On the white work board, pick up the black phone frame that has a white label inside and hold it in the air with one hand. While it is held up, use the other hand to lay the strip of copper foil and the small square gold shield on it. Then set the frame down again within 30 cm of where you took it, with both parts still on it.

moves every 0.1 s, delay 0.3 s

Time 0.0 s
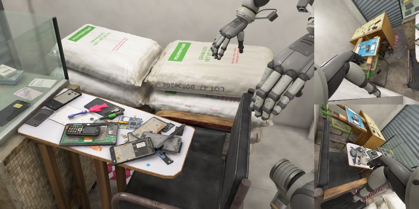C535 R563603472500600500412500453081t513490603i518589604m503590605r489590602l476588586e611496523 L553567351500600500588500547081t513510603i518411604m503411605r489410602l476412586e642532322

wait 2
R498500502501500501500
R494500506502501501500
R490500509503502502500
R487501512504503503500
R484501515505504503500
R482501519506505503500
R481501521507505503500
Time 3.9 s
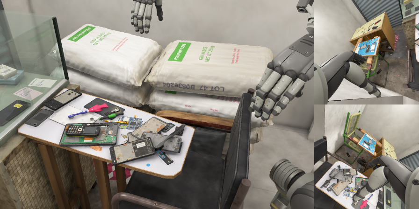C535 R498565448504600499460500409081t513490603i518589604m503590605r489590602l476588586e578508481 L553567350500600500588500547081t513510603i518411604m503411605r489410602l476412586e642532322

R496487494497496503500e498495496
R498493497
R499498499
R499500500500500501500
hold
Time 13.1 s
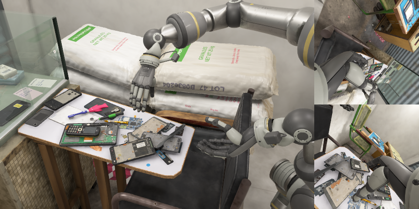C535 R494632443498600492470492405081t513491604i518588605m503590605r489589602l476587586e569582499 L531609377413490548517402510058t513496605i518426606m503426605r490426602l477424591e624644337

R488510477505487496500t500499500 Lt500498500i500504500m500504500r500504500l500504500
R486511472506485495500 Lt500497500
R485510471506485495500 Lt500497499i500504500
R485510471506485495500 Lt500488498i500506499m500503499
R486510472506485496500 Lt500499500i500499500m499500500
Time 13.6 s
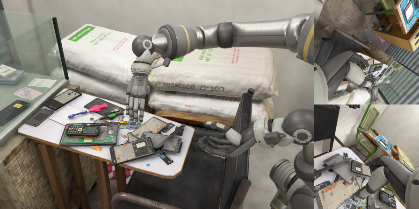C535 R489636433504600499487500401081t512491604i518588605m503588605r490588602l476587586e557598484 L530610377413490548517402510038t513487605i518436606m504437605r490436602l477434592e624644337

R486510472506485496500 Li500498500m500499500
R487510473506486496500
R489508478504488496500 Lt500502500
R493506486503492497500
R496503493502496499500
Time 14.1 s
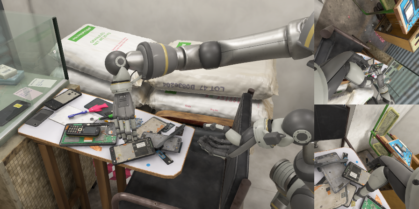C535 R482642418512598513516511402081t513491604i518587605m503588605r490588602l476587586e542600457 L530610377413490548517402510032t513483605i518438605m503438605r490437602l477435592e624644337

R498502497
hold
hold
hold
R500500500
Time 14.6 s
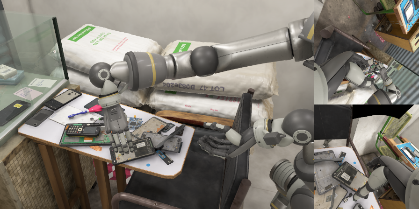C535 R479644413514597519527514405081t513491604i518587605m503588605r490588602l476587586e538598448 L530610377413490548517402510034t513484605i518438605m504437605r490437602l477435592e624644337

Re499493505
Re498488508
Re498487507 L500500500
Re498489506
Re498489505
Re498489504
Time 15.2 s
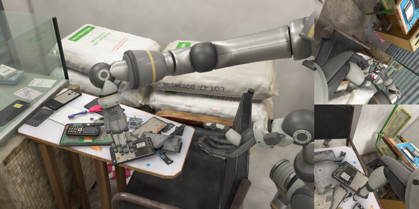C535 R479644412513597518527514405081t513491604i518587605m503588605r490588602l476587586e537594450 L530610377413490548517402510034t513484605i518438605m504437605r490437602l477435592e624644337

Re498488503
Re498488502
Re498488502
Re498488501
hold
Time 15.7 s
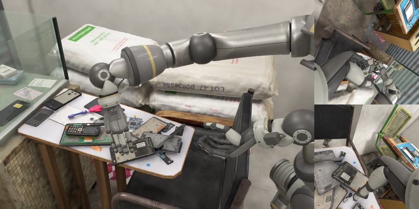C535 R479644412514597518527514405081t513491604i518587605m503588605r490588602l476587586e536588452 L530610377413490548517402510034t513484605i518438605m504437605r490437602l477435592e624644337

hold
hold
hold
R501500500
hold
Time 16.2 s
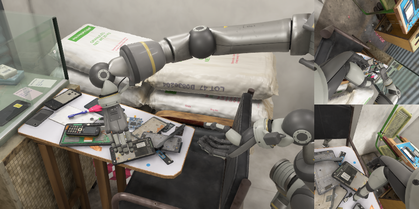C535 R479644413514597518527514405081t513491604i518587605m503588605r490588602l476587586e535585452 L530610377413490548517402510034t513484605i518438605m504437605r490437602l477435592e624644337

R502504501
R506513501e502502504
R509521501e502505506
R510524502500499500500
R508525503
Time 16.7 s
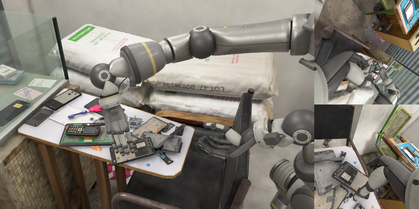C535 R480647413514597518527514405081t513491604i518587605m503588605r490588602l476587586e536585454 L530610377413490548517402510034t513484605i518438605m504437605r490437602l477435592e625644337

R505519503
R502512502
R501506501
hold
hold
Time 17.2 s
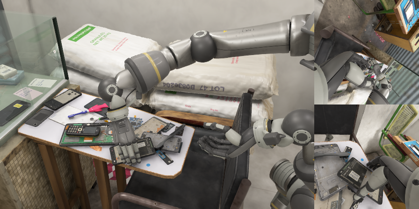C535 R484657414513597518527514405081t513491604i518587605m504587605r490588602l476587586e537589455 L531609377413490548517402510034t513484605i518438605m504437605r490437602l477435592e624644337

hold
Rt500503501i500497501m500496501r500497500l500499501
Rt500505501i500495501m500494501r500495500l500498501
Ri500496500r500495500l500497502
R500503501t500504500i500497500m500494501r500495500l500496502
Rt500504500i500497500r500495500l500496502
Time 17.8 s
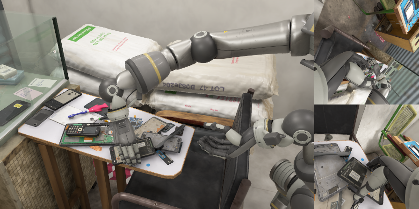C535 R484657414513598517527513405079t513494605i518584606m504587605r490585602l476585587e537590455 L531610377413490548517402510034t513484605i518438605m504437605r490437602l477435592e625644337

Ri500496500m500494501r500495500
Rt500503500r500495500l500497501
Rt500501500i500497500r500495500l500496502
Rt500499500i500502500m499494501r500501500
Rr500501500l500495501
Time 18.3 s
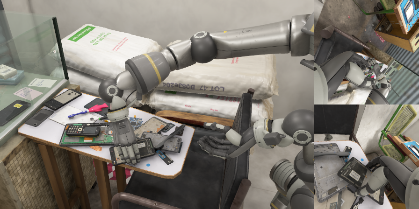C535 R484657413513598517528513405071t513499605i518579606m504585605r490578602l477579590e537590455 L531610377413490548517402510034t513484605i518438605m504437605r490437602l477435592e624644337

Rl501493501
hold
Rt500499500i500501500m500494500l500495500
Rl500496500
R500503502m500494501l500496500
Ri500501500m499494501l500496500
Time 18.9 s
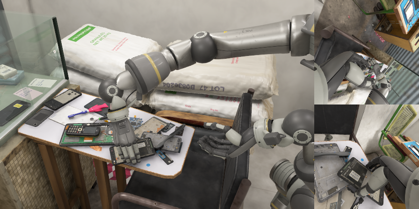C535 R484657413513598517528513405072t513497605i518581606m504583605r489578602l477569592e537590455 L531610377413490548517402510034t513484605i518438605m504437605r490437602l477435592e624644337

Rl500496500
Rm499495500l500496500
Rm500495500l500496500
Ri500501500m500495500l500496500
Rm500495501l500496500
Rt500505501i500498501m500499501r500499500l500511501
Rt500512501i500494501m500497500r500498500l500517499
